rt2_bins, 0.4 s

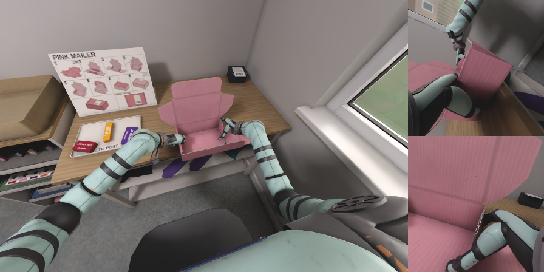R 533 -240 812, 17 58 -80, 98 -11 13, 81, tips 23 -15 100, 17 85 105, 3 86 105. L 500 -25 820, 38 -14 -91, -8 98 -19, 5, tips 10 -30 104, 18 -47 104, 3 -49 105. Base. Camera 124 -20 1369, 56 -19 -80, -28 -96 3

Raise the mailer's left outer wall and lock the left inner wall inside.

0 128 128 128 128 128 128 0 128 128 128 128 128 128 128 128 128 129 128 128 152 130 129 253 128 128 128 128 126 129 128 128 128 128 128 128
